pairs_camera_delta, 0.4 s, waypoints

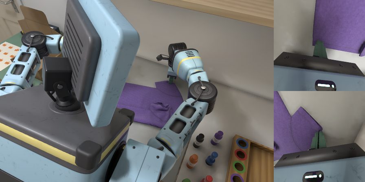R 189 -54 1036, -1 67 74, 26 -72 65, 2. L -140 -50 1025, 0 67 74, -27 72 -64, 0. Base. Camera 743, 2 -67 -74

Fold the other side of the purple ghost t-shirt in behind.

R: position x=+0 y=+6 z=+2 rotation rx=-0.5 ry=-0.2 rz=+0.1 grip=-2 | L: position x=-1 y=+3 z=+1 rotation rx=+0.0 ry=-0.4 rz=+0.4
